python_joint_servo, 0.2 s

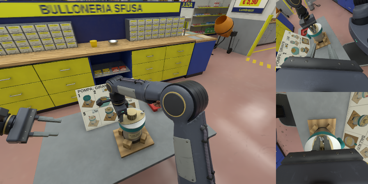R joints -29 40 -5 76 -15 73 109, 512 -43 225, 0 0 -100, 98 19 0, 12. L joints 32 10 16 94 36 85 44, 423 210 348, 8 -86 -51, -91 15 -40, 40. Torso joints 460. Camera 57 -21 739, 78 -21 -60, -26 -97 0
right.servo_j([-0.500, 0.698, -0.094, 1.328, -0.270, 1.273, 1.905])
right.gripper.move(0.012)
left.servo_j([0.566, 0.181, 0.273, 1.639, 0.633, 1.478, 0.767])
left.gripper.move(0.040)
torso.move(0.460)

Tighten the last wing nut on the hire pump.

right.servo_j([-0.496, 0.697, -0.087, 1.328, -0.275, 1.275, 1.875])
right.gripper.move(0.000)
